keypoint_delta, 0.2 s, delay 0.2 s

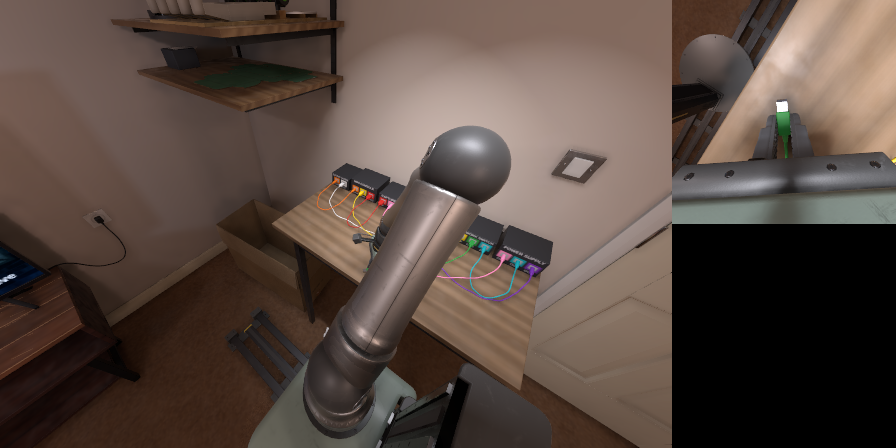R 124 669 454, -17 98 -1, -2 0 100, 14. Base. Camera 683, 0 70 71, 100 0 0

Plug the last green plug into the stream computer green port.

R503495500499499514499499486 B500500500
